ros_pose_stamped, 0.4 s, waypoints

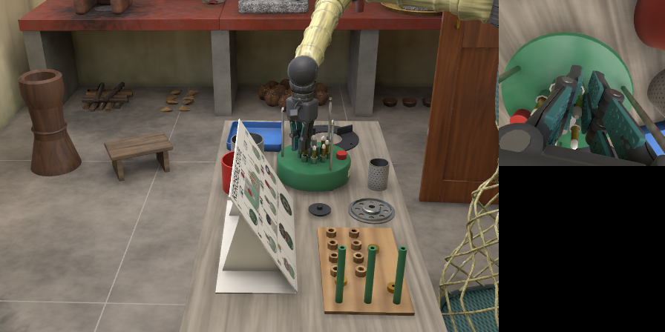R 708 -208 131, 0 0 -100, 64 -77 0, 11. Camera 1159 1412 943, -16 -87 -47, -98 19 -2
pose: {position: {x: 0.7081, y: -0.2079, z: 0.1310}, orientation: {x: 0.941, y: 0.339, z: 0.000, w: 0.001}}
gripper: {position: 0.0107}

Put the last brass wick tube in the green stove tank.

pose: {position: {x: 0.7075, y: -0.2084, z: 0.1215}, orientation: {x: 0.941, y: 0.339, z: 0.000, w: 0.001}}
gripper: {position: 0.0000}
